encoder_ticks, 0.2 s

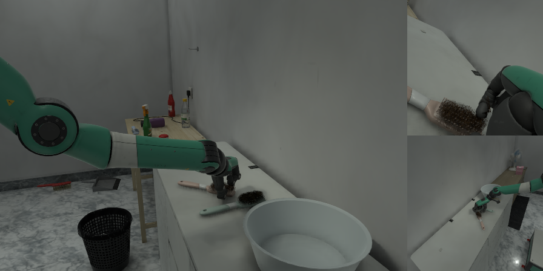R joints -12 33 42 49 -35 -63, 797 271 22, 22 21 -95, 69 66 31, 14, tips 24 33 132, 26 81 135, 9 55 89. Camera 466 -586 477, 27 92 -28, 96 -29 -3
1914,2427,2524,2603,1649,1332,14,24,33,132,26,81,135,9,55,89

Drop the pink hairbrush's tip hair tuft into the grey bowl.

1921,2413,2528,2673,1662,1269,9,24,37,132,26,77,134,9,55,88
